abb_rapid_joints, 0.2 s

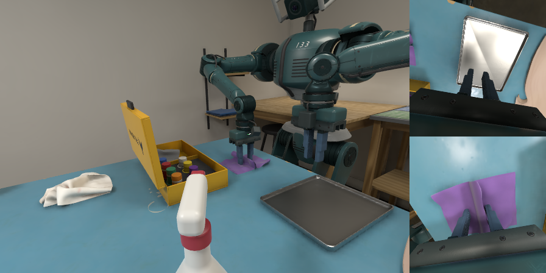R joints 91 2 -118 95 -91 62 0, 363 48 15, 0 1 -100, 100 7 0, 34. L joints 111 77 -120 126 -92 80 -129, 350 325 126, 0 1 -100, -5 100 1, 20. Torso joints 451. Base. Camera 792 669 338, -38 -88 -29, -91 41 -6
T_ROB_R: MoveAbsJ [91.2,1.5,-117.8,95.4,-91.5,61.9,0.2], vmax, fine, tool0;
T_ROB_R: g_MoveTo 34.1;
T_ROB_L: MoveAbsJ [110.9,76.8,-119.6,125.5,-92.2,80.2,-129.3], vmax, fine, tool0;
T_ROB_L: g_MoveTo 20.0;
Set_torso [451.1];
Set_base [0.0,0.0,0.0];

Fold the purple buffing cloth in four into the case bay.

T_ROB_R: MoveAbsJ [91.7,1.4,-117.6,95.7,-91.3,62.3,0.4], vmax, fine, tool0;
T_ROB_R: g_MoveTo 24.2;
